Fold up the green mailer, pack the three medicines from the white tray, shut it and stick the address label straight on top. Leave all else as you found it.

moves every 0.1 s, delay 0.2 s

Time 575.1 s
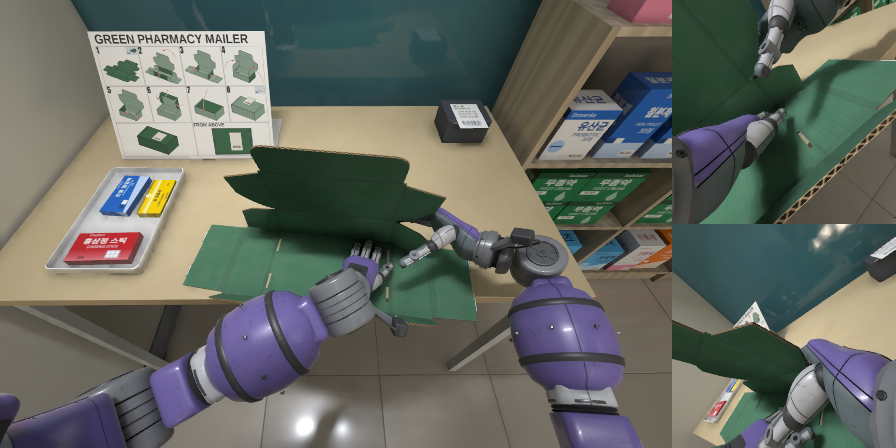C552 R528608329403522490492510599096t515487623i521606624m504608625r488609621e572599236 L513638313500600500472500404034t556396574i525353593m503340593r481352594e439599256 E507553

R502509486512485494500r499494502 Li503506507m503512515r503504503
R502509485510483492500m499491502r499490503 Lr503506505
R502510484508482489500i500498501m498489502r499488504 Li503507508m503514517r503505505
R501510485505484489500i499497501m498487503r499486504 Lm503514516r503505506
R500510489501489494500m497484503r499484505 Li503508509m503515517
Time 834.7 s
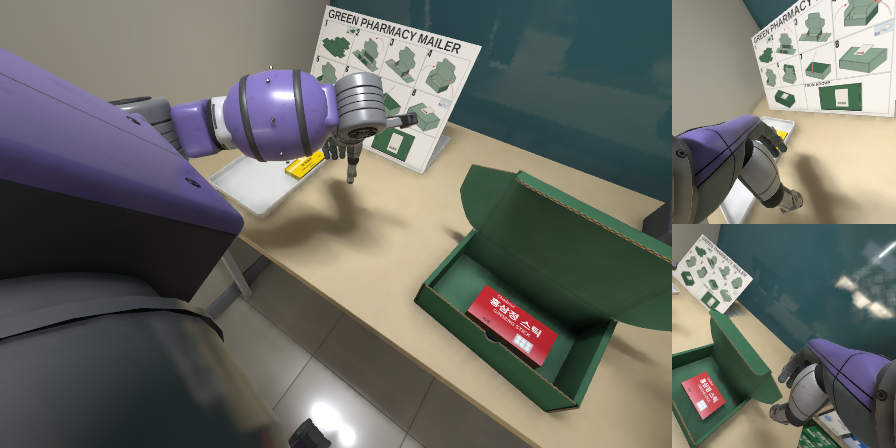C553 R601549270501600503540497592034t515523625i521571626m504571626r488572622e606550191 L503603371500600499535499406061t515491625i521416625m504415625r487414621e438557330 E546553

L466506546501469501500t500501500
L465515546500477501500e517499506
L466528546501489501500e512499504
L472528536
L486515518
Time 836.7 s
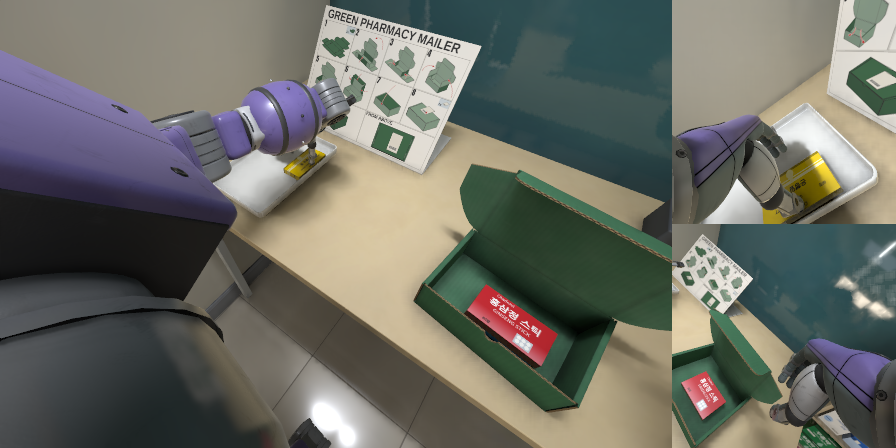C553 R601549270501600503539497592034t515523625i521571626m504571626r488572622e606550191 L475624405496600504581505441065t514496624i521416625m504415625r487415621e449563331 E546553

L498497501500500501500t501493500
L503496499499500500500t500495500
L508497497498500498500t499500500
L510500495498500497500t499502500
L509501495498500497500t500503500
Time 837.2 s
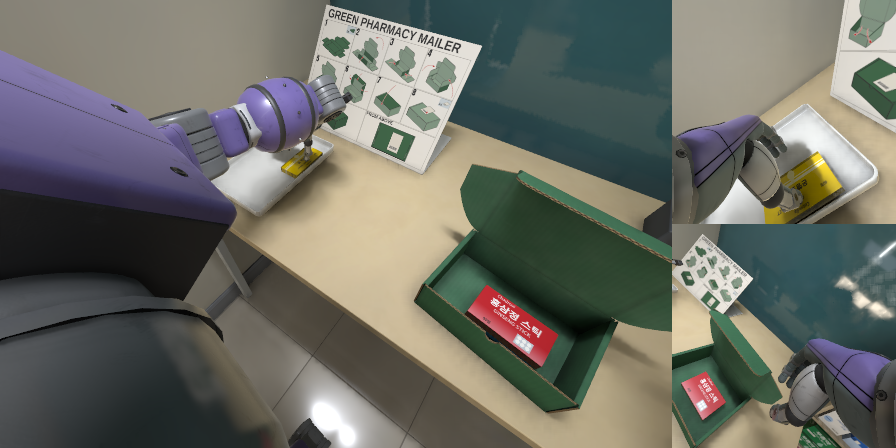C553 R601548269501600503540497592034t515523625i521571626m504571626r488572622e606550191 L474623405496600503581505441058t516488624i521416625m504415625r487415621e449562330 E546553

Lt500502500
hold
hold
L497501502497500496500t500502500i500498500m500498500r500498500
L494502504494499492500
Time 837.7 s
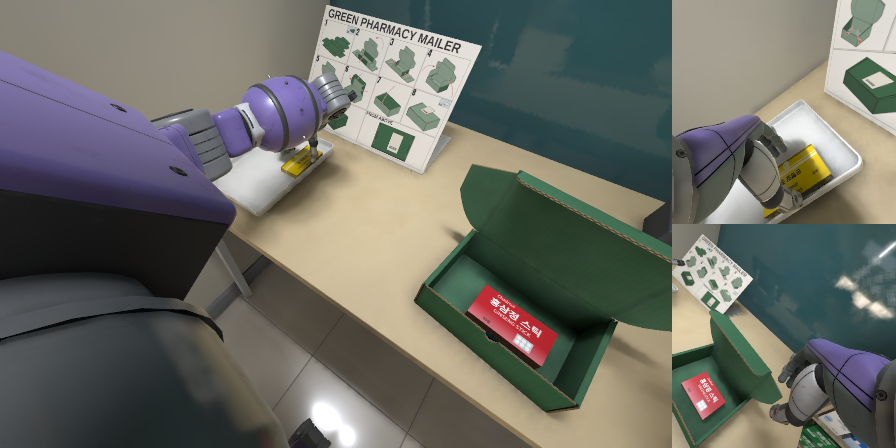C553 R601548269501600503540497592034t515523625i521571626m504571626r488572622e606550191 L477623403500600500581501441060t515491624i521416625m504416625r487415621e450562331 E546553

L492503505493498490500
L493503504493499490500
L495504502496499494500
L498506501
L500508500
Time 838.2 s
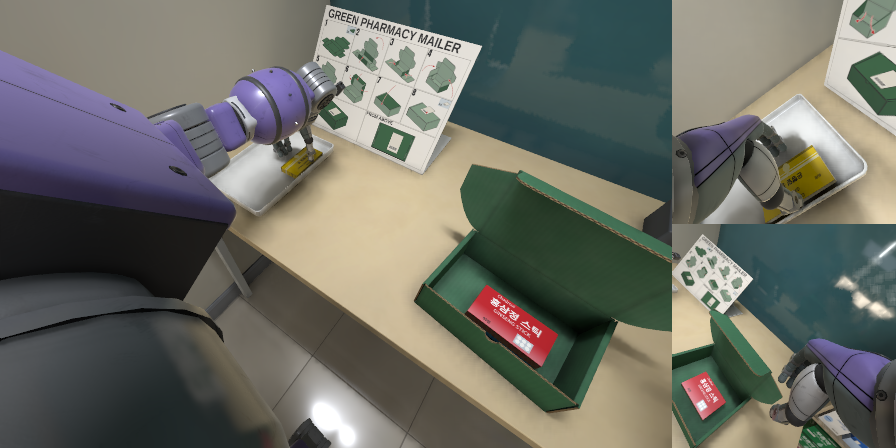C553 R601548269501600503539497592034t515523625i521571626m504571626r488572622e606550191 L475624405512599491581485443064t515492624i521414625m504414625r487413621e449561331 E546553

L500507500499500500500t500499500i500501500r500502500
L499504501499500499500t500494500i500503500m500501500
L498503501t501490500i500505500m500502500r500504500
L498503501499500499500t501488500i500507500m500503500
L498503501t500492500i500505500m500503500r500504500
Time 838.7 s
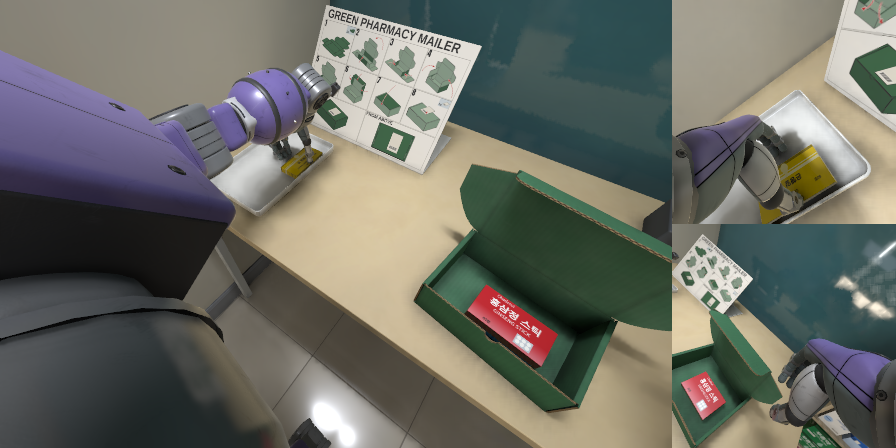C553 R601549269501600503540497592034t515523625i521571626m504571626r488572622e606550191 L474627405515598490581482444063t515492624i521414625m504414625r487414621e450561331 E546553

L498503501499500499500t500490499i500505500m500504500r500506500
L497503501499500499500t500495499i500501500m500502500
L496503502499500499500t501492499i500502500m500502500
L496503502499500499500t501497500i500499500m500499500
L497503502499500498500t501494500i500501500m501500500
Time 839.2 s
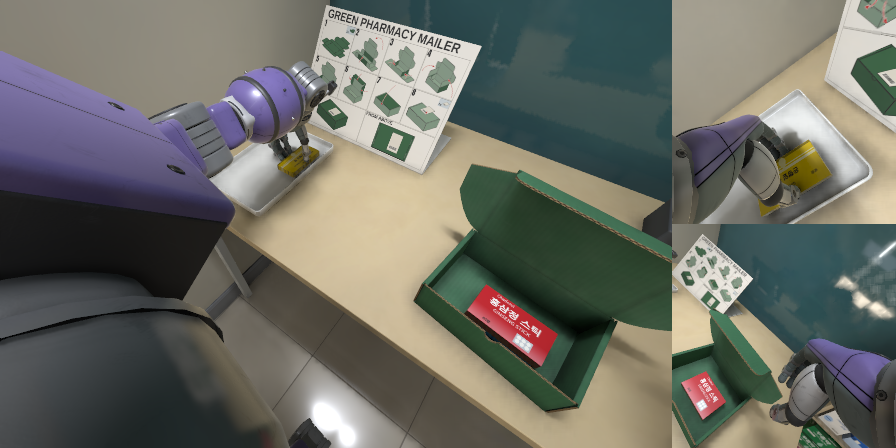C553 R601549269501600503540497592034t515523625i521571626m504571626r488572622e606550191 L474627406517598489580480444048t515484624i521422625m504419625r487421621e450561331 E546553

L496503501
L497503501499500499500t501489499i500505500m500505500r500503500
L498502500r500505500
L499497500500500501500r500505500
L499493499501500502500t500491499i500503500r500501500
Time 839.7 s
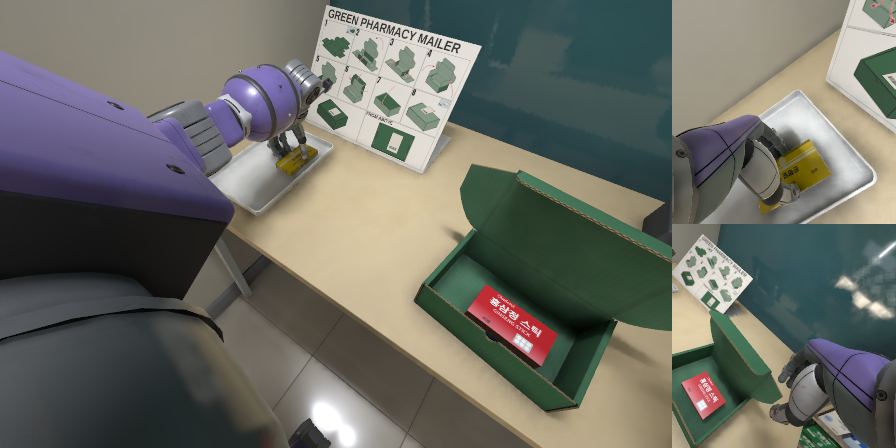C553 R601549269501600503540497592034t515523625i521571626m504571626r488572622e606550191 L473627407520597487580477444045t515482624i521424625m505421625r487422621e450561332 E546553

L500493499501500502500t500494499i500502500m500501500
Lt499496499i500502500
Lt499497499i500501499
Li500501500m500501500
Lt500498500m500500501r501500500
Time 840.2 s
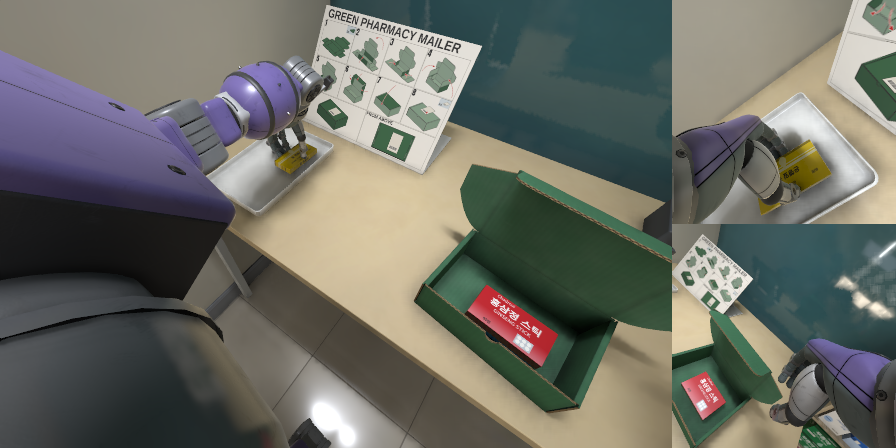C553 R601548269501600503540497592034t515523625i521571626m504571626r488572622e606550191 L472625406518598488580478444043t515482624i521424626m504423625r487424622e449560331 E546553

L501499500502501503500t500499500i500501500m499500500r501500500
L502499500504501507500t500501500i500499500m500500499r500499500
L503499500506501508500m500499499
L504498500506501508500t500502500i500497500m501497500r499497500
L503498500506501508500t500508500i500492500m500492500r500492500
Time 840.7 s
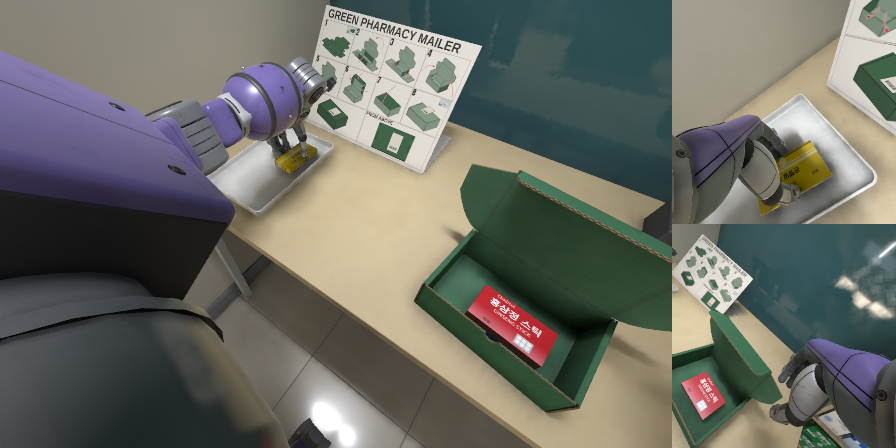C553 R601548269501600503540497592034t515523625i521571626m504571626r488572622e606550191 L472625406513599490580484443044t515483624i521424625m504423625r488424622e449561331 E546553

L503499500505501507500t500511500i500490500m500490500r500489500e504499501
L502500500503500505500
Lt500504500
hold
hold
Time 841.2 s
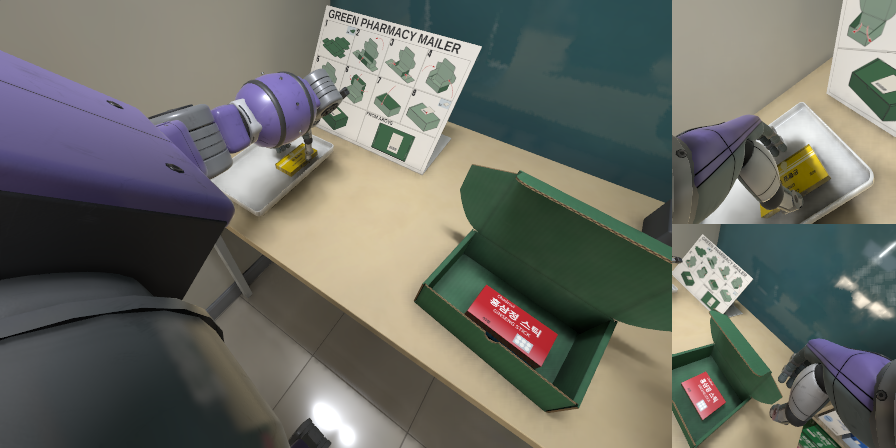C553 R601549270502600503540497592034t515523625i521571626m504571626r488572622e606550191 L474624407501600500581499441065t515493624i521413626m504413625r487413622e450561331 E546553

hold
L502504502500501500500
L503508504500502500500
L503510503500502500500
L501509502t500496500i500502500m500503501r500503500
L500506500t500491500i500508500m500508501r500508500
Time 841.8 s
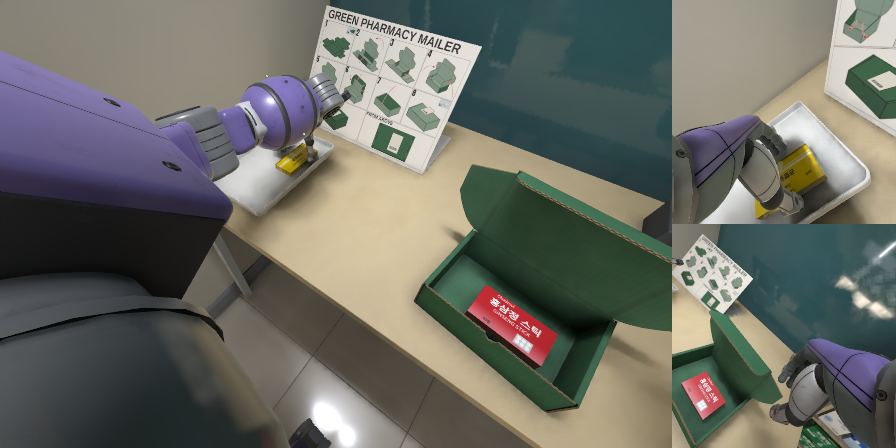C553 R601549270501600503540497592034t515523625i521571626m504571626r488572622e606550191 L475626408500600499580499440067t515494624i521413625m504412625r487412622e452562331 E546553

Lt500488500i500512500m500512500r500512500
Lt500495500i500502500m500501500r500505500
Lt501492499i500502499m500500499r500503500
Lt501488498i500504499m500500499
Lt500490499i500506500
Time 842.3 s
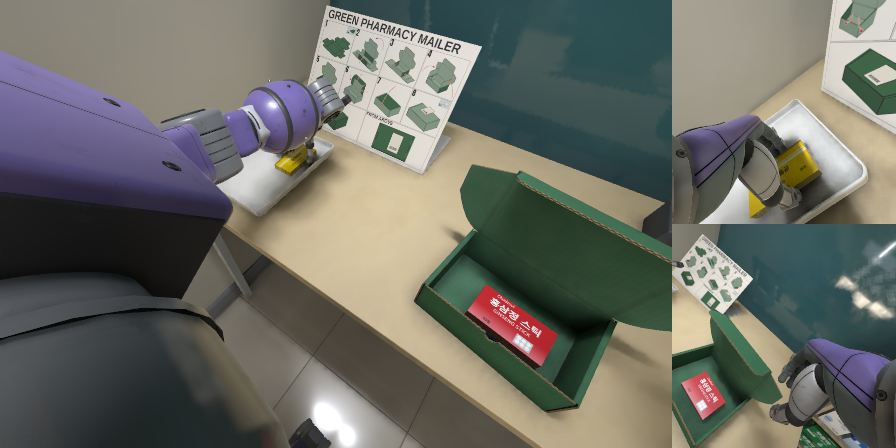C553 R601549270501600503540497592034t515523625i521571626m504571626r488572622e606550191 L475628408500600500580500440053t515487624i521419626m504419626r487421622e454563331 E546553

Lt500489499i500508500m500504500
Li500509500
hold
Lt499488499
hold
hold
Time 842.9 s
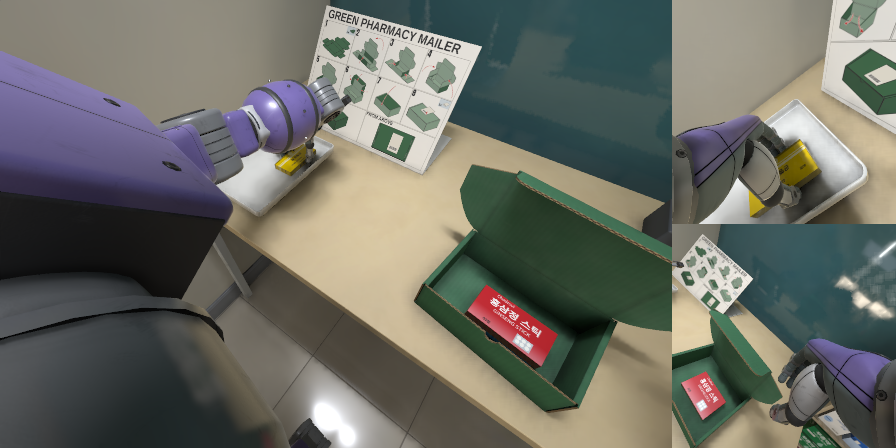C553 R601549270501600503540497592034t515523625i521571626m504571626r488572622e606550191 L475628408500600500580500440050t516485624i521420626m504420625r487421622e454563331 E546553

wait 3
L500499500
L500494500
L500485500
L500471500
L499462500
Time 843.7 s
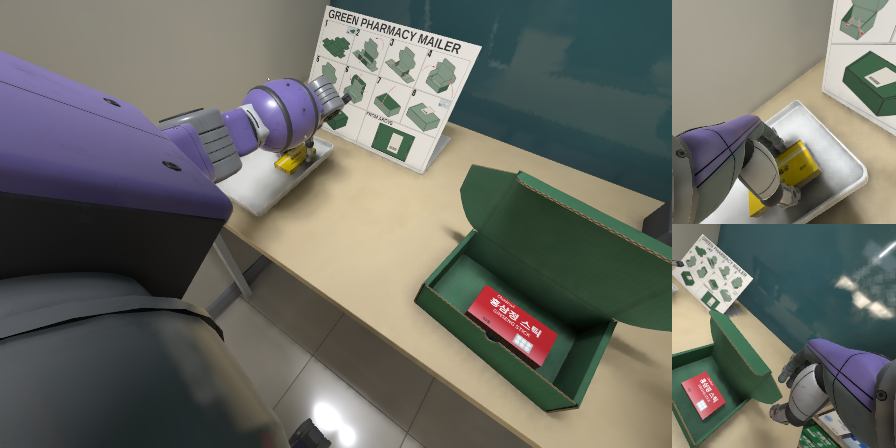C553 R601549270501600503540497592034t515523625i521571626m504571626r488572622e606550191 L475628408500600500580500440050t515485624i521420626m504420625r487421622e453562331 E546553

L499472500
L500488500
hold
hold
L513485483500511500500
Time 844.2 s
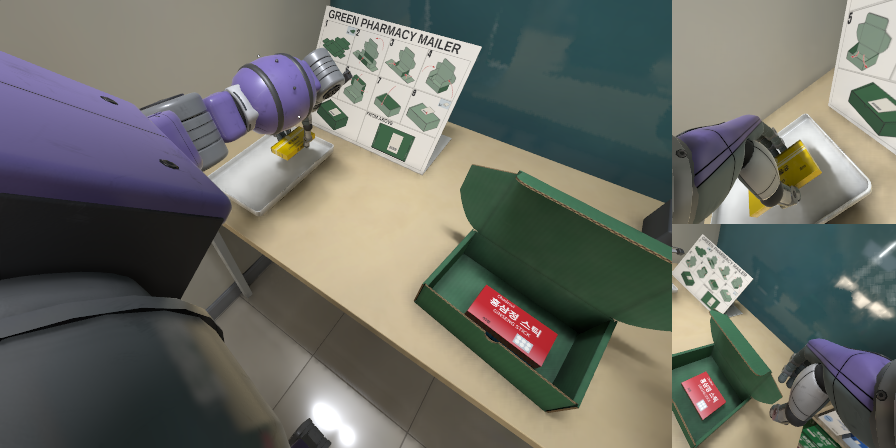C553 R601549270501600503540497592034t515523625i521571626m504571626r488572622e606550191 L475615408500600500580500440050t515485624i521420626m504420625r487421622e449558332 E546553

L527470465500522500500
L536471452500528500500e465487495
L539482448499530500500
L543492444499531500500
L544496444499531500500
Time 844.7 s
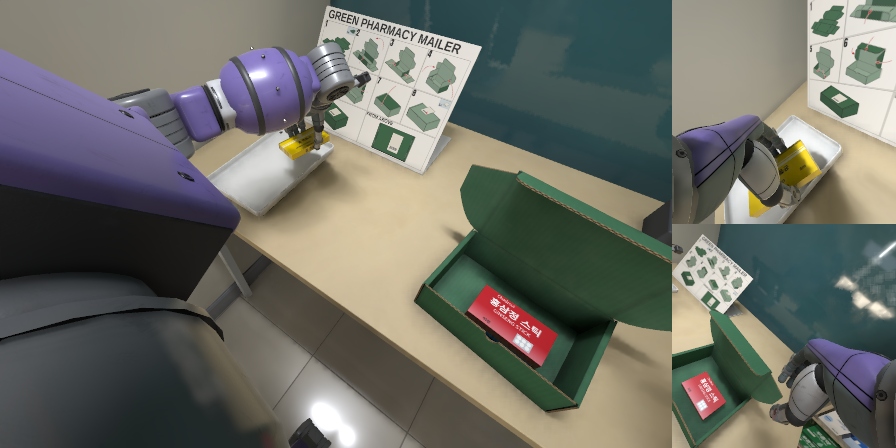C553 R601549270501600503540497592034t515523625i521571626m504571626r488572622e606550191 L486605394500600500558500419050t515485624i521420626m504420625r487421622e439556331 E546553

L544498443499531500500
L544498442499532500500t501488498i499507499r500503499e501503499
L544498443499531499500e506505500
L544498444499531499500e511509500
L544498444499531500500e516513500
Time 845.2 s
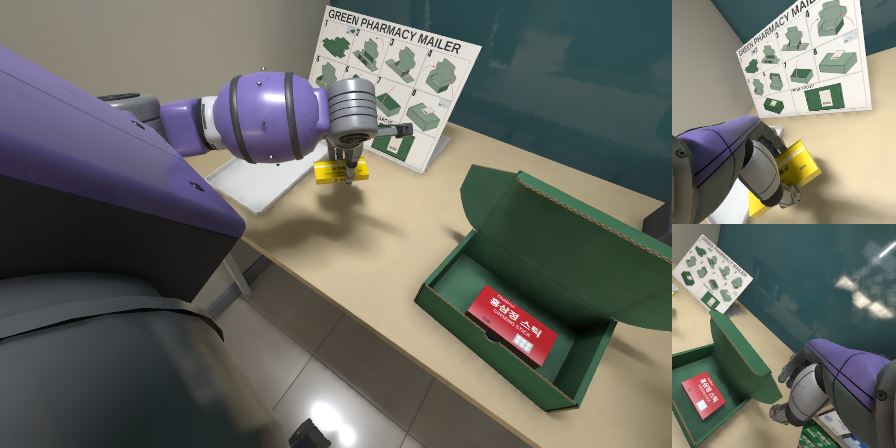C553 R601549270501600503540497592034t515523625i521571626m504571626r488572622e606550191 L508603365499600500507500400050t515485624i521420626m504420625r487421622e434556329 E546553

L543498445499531500500e521515500
L543498445499531500500e525516500
L545498443499530499500e531517500
L547498446500523499500e543520497
L550499449500515500500e555523493
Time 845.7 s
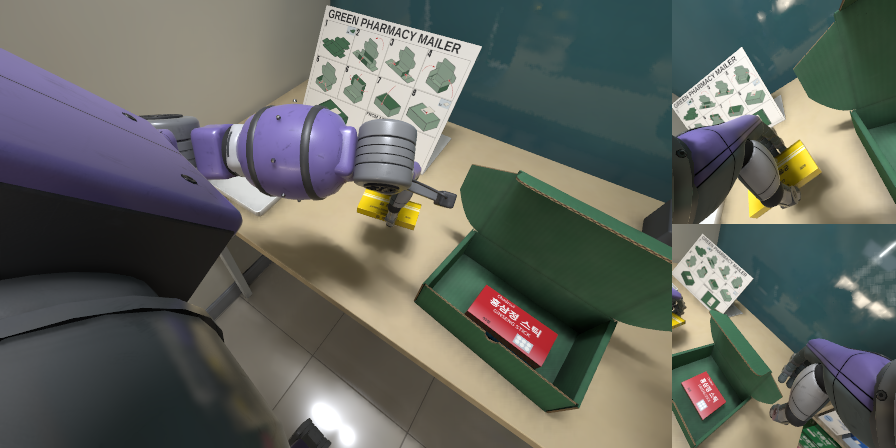C553 R601549270501600503540497592034t515523625i521571626m504571626r488572622e606550191 L528602339499600500458499409050t515485624i520420625m504420625r487422621e443562329 E546553

L553499452499510500500e563522489
L553500452499508500500e564518485
L552500453500507500500e563514481
L553501452500507499500e561509477
L552508454500506499500e556507473
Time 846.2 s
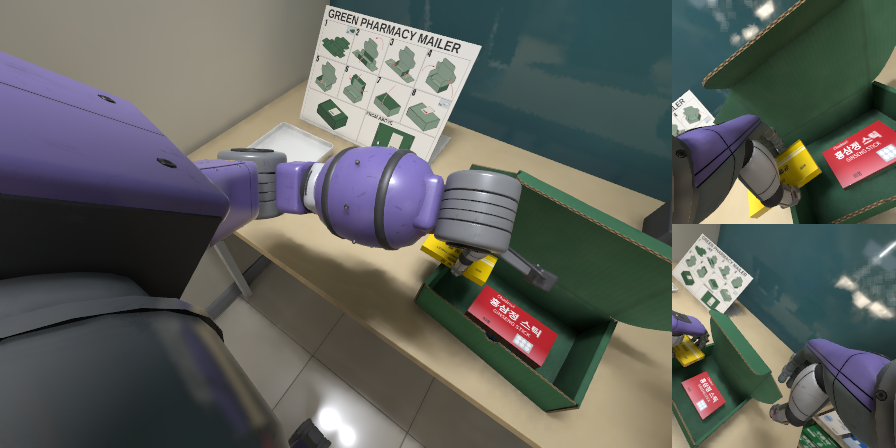C553 R601549270501600503540497592034t515523625i521571626m504571626r488572622e606550191 L554602313499600499435499424050t515485624i520420625m504420625r487422621e471572325 E546553

L549516458500504499500e548506470
L532530474
L513541490
L500536500t499488499i500507499r501501500
L498520502
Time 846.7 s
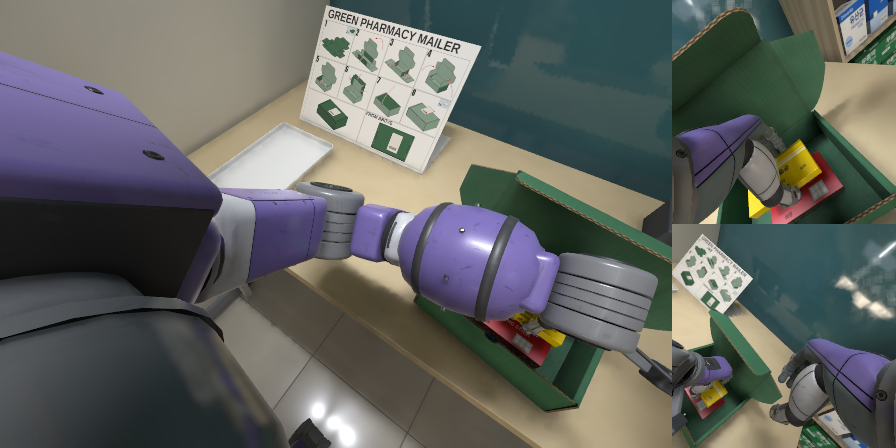C553 R601549270502600503540497592034t515523625i521571626m504571626r488572622e606550191 L579608292500600500428500430050t515485624i520420625m504420625r487422621e497577312 E546553

L499510501
L500509501
L500506501
hold
hold
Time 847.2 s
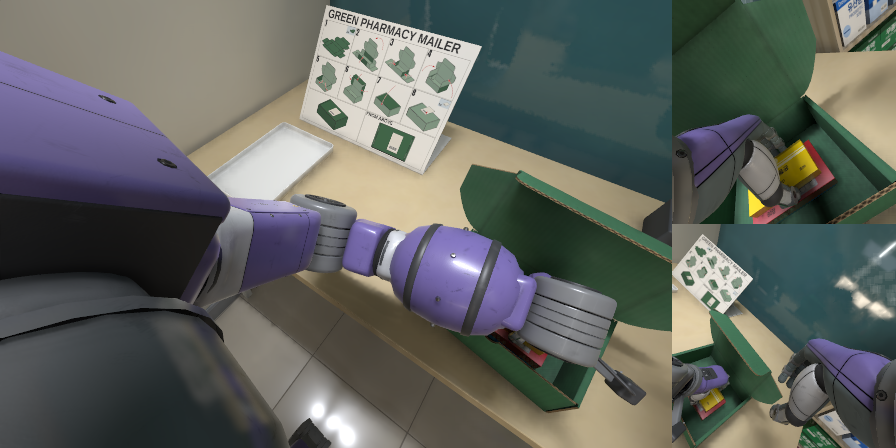C553 R601549270501600503539497592034t515523625i521571626m504571626r488572622e606550191 L579619292500600500428500430050t514485624i521420625m504420625r488421621e494581310 E546553

hold
Lt500490499i500505500
Lt500496500i500502500m500501500r500501500
Lt500501500i500499500m500499500r500499500
Lt500501500i500499500
Lt500501500i500498500m500498500r500498500
Lt500502500i500498500m500497500r500497500
Lt500506500i500495500m500495500r500494500
Lt500507500i500494500m500494500r500493500
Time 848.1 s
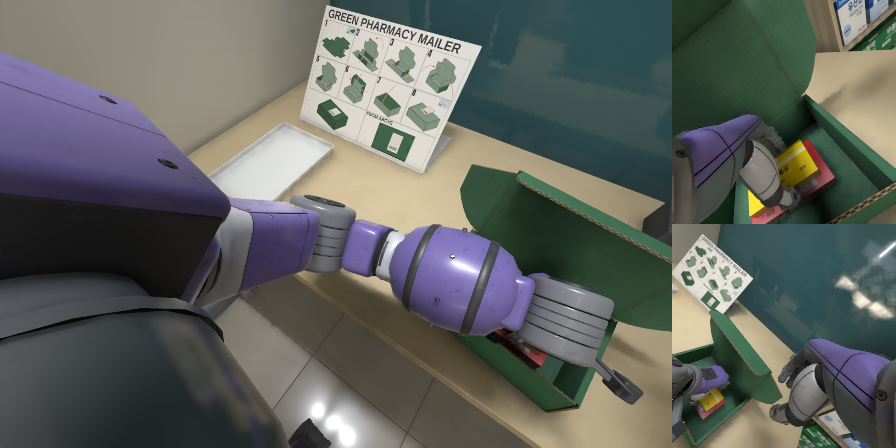C553 R601549270501600503540497592034t515523625i521571626m504571626r488572622e606550191 L579620292500600500428500430054t514488625i521418625m504418625r488419622e494581309 E546553

hold
Lr500497500
hold
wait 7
L500497500
L500479499e506492506
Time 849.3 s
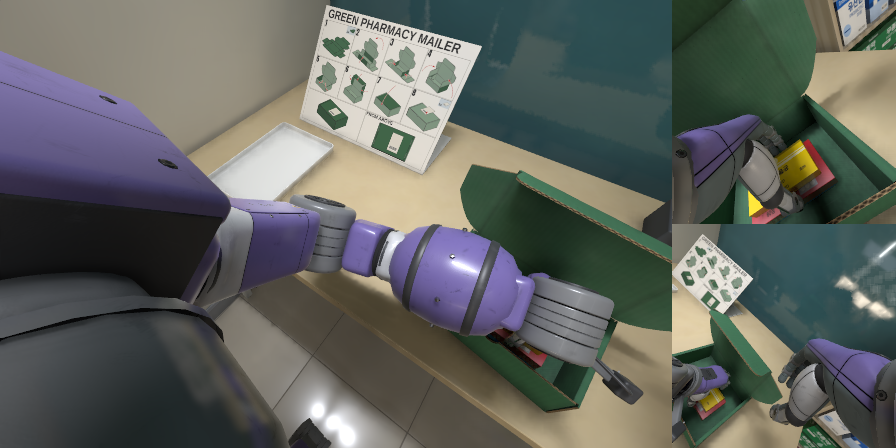C553 R601549270501600503540497592034t515523625i521571626m504571626r488572622e606550191 L579620292500600500428500430068t514495625i521412625m504412625r488411622e494581309 E546553

L498458500e509486510
L483454508
L465466518499500500500t501499500i500502500m500502500r500502500
L458478534493497493500t501493500i500507500m500508500r500508500
L460484549486494484500t500489500i500512500m500512500r500512500e422496528
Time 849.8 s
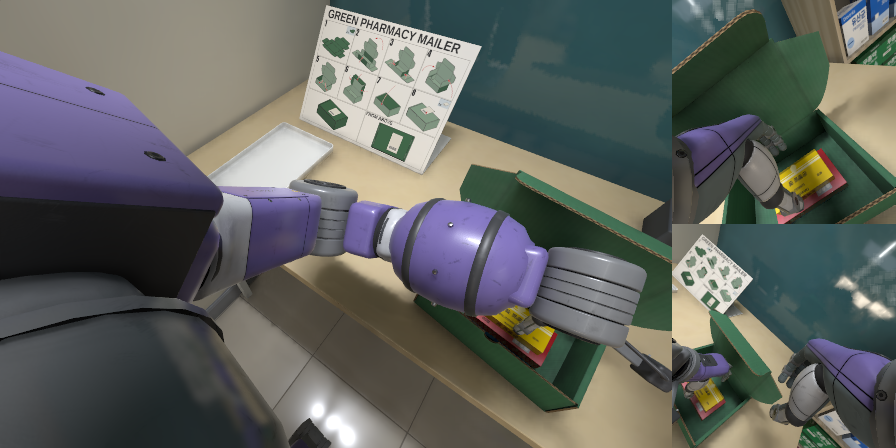C553 R601549270501600503539497592034t515523625i521571626m504571626r488572622e606550191 L576607293501600500428500430068t514495625i521412625m504412625r488411622e495577313 E546553

L462488556483492479500t500489500i500512500m500512500r500512500e409490524
L463488558482491478500t500490500i500511500m500511500r500511500e407482516
L464488556482491478500t500491500i500505500m500505500r500505500e413476507
L465487556482491478500t500497500i500504500m500503500r500503500e420468501
L465489555482491478500t500497500e431462497
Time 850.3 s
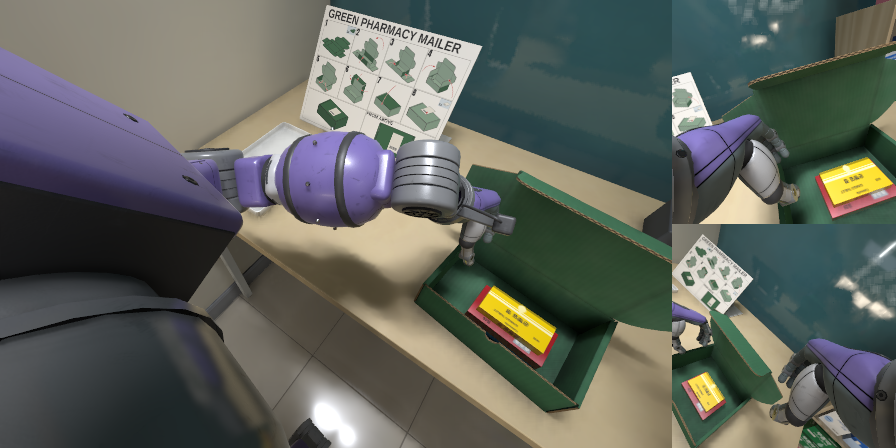C553 R601549269501600503539497592034t515523625i521571626m504571626r488572622e606550190 L557598315528594479436502423041t515482625i521426626m504427626r488426622e457572325 E546553

L466488555483491477500t500497499i500504499m500502499r500501500e444458496
L475488551484492479500t500498500i500501500m500501500
L487486549486493482500i500499500
L514483541492495488500
L538483529497498495500
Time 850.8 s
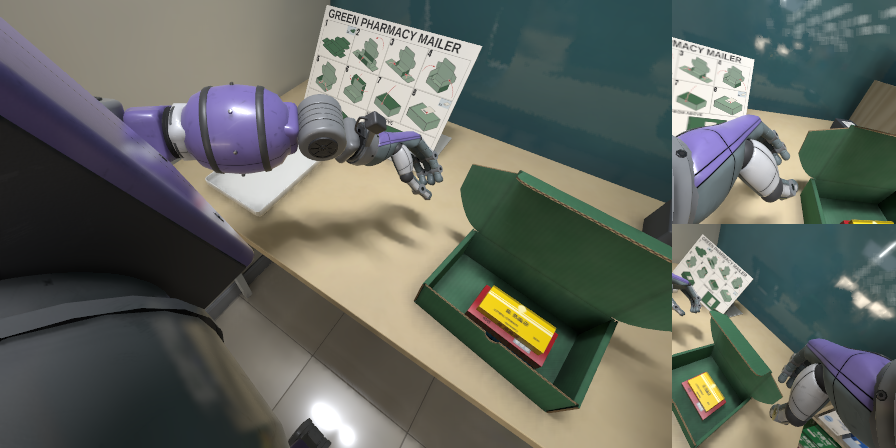C553 R601549269501600503539497592034t515523625i521571626m504571626r488572622e606550191 L541589345567563460450498413030t515476624i521431625m504430625r488429622e425554324 E546553

L536489513
L517494504
hold
hold
hold
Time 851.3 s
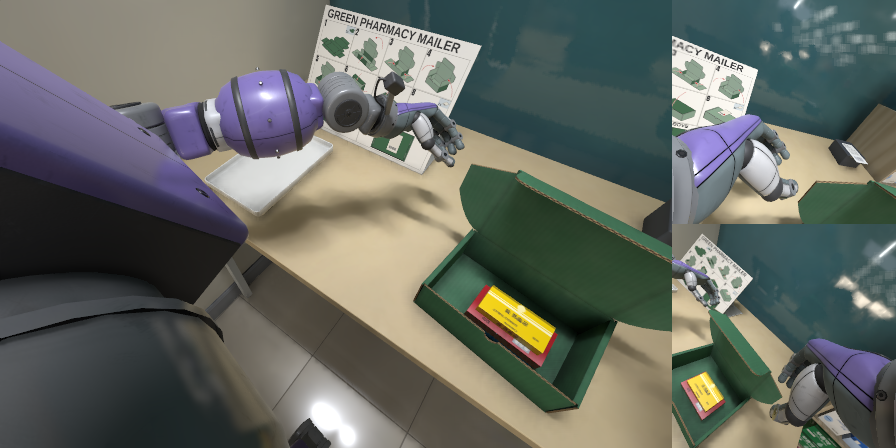C553 R601549270501600503539497592034t515523625i521571626m504571626r488572622e606550191 L552583356572556459452497412031t515476625i521430625m504430625r488429622e434558328 E546553

hold
B498498499
B493494497
B489489496
B489489496
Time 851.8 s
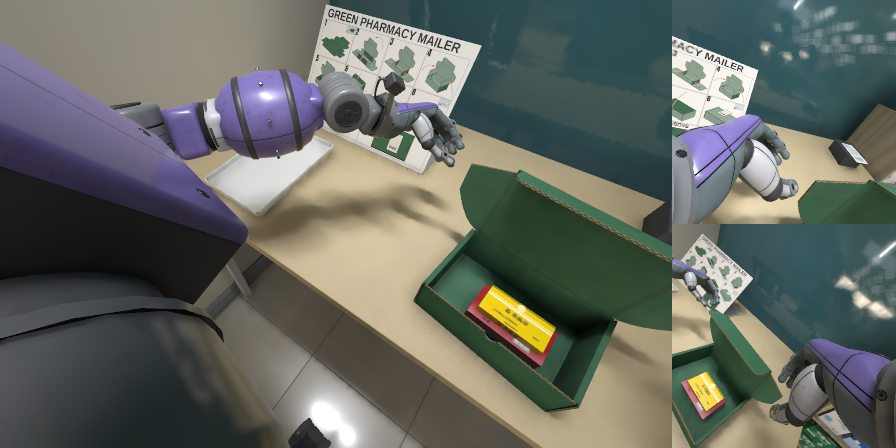C553 R601549269501600503540497592034t515523625i521571626m504571626r488572622e606550191 L552583355572556459452497412031t515476625i521430625m504430625r488429622e434558328 E546553

hold
hold
hold
hold
hold
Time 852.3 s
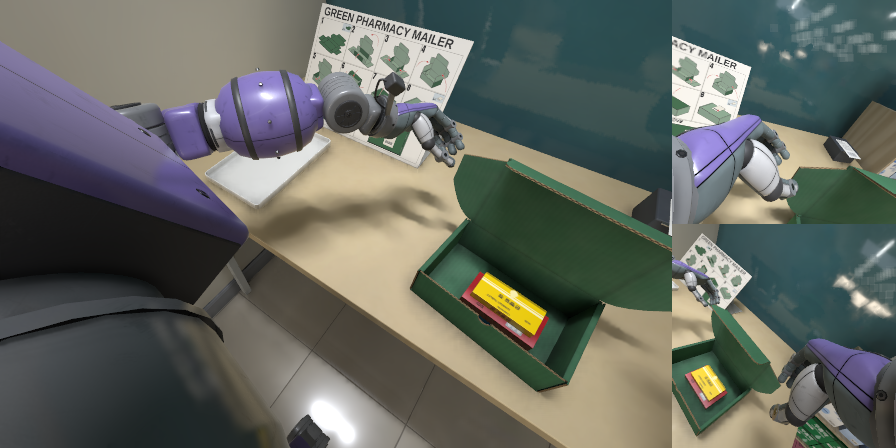C553 R601549269501600503540497592034t515523625i521571626m504571626r488572622e606550190 L552583356572556459452497412031t515476625i521430625m504430625r488429622e435558328 E546553

hold
hold
L500501501
hold
hold
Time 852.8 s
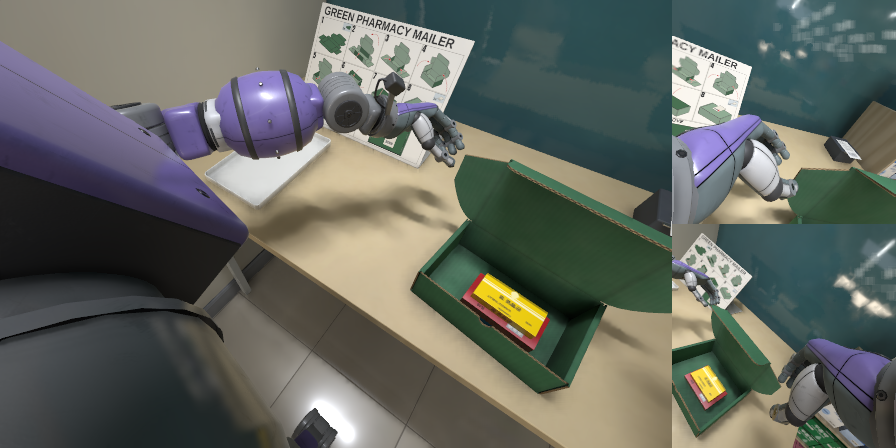C553 R601549269501600503540497592034t515523625i521571626m504571626r488572622e606550191 L552583356572556459452497412031t515476625i521430625m504430625r488429622e435558328 E546553

E497500
E480501
E450503
E415505
E385507
E370508
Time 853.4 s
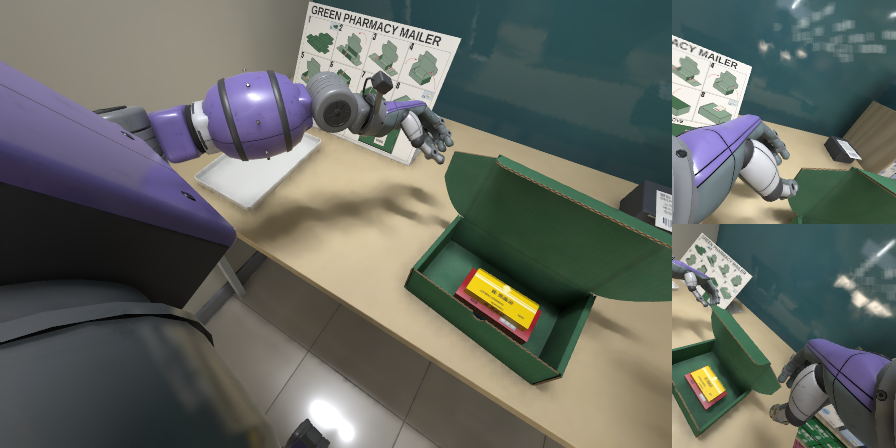C553 R598549276501600503534497594034t515523625i521571626m504571626r488572622e608550198 L544583359575556464458497409031t515476625i521430625m504430625r488429622e429558323 E542553

E374508
E396507
E431505
hold
hold
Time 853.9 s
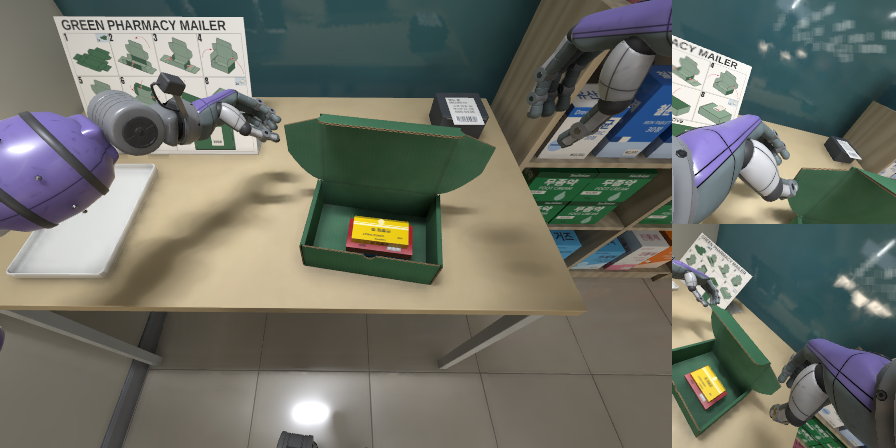C555 R556548324499600503474497597034t515523625i521571626m504571626r488572622e609549266 L464583361582556513517497402031t515476625i521430625m504430625r488429622e389557267 E507556

hold
hold
hold
hold
R507516505499507511500t500501500i500499500m500499500r500499500
R515533511498514523500
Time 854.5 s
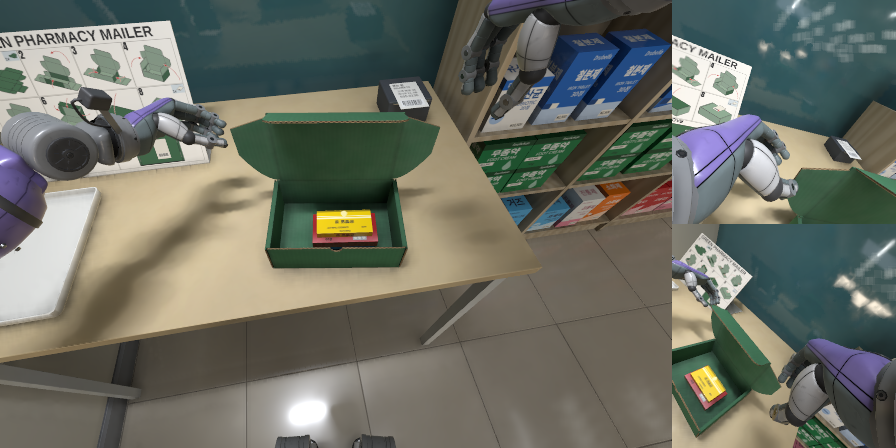C556 R544548331499600503462497592034t515523625i521571626m504571626r488572622e604549279 L448582356580556523529497404031t515476625i521430625m504430625r488429622e386557253 E500556

R520542513497518529500
R519541512497518529500
R517542512497518529500
R516542512497518528500
R517542512498518528500e487537460
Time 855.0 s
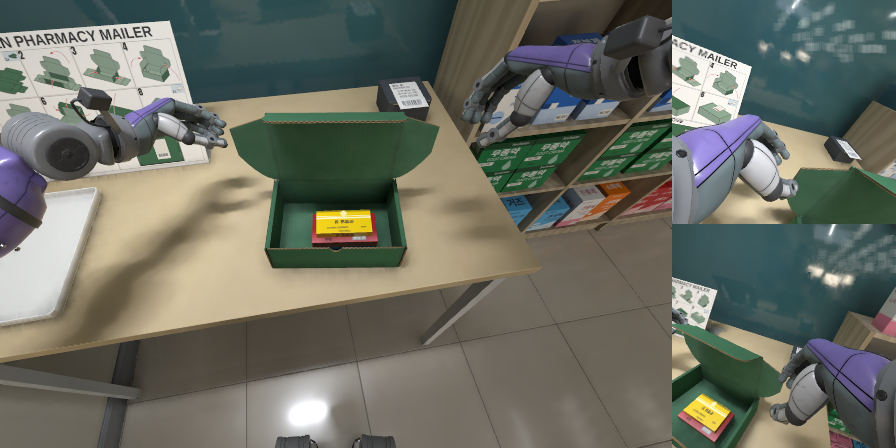C556 R550564336459591504490491599032t515523625i521570626m504570626r488571622e610561261 L448582356580556523529497404031t515476625i521430625m504430625r488429622e386557253 E500556

R517543512498518528500
R513539515498516526500
R507532521497514523500
R494511537498509514500
R483492547
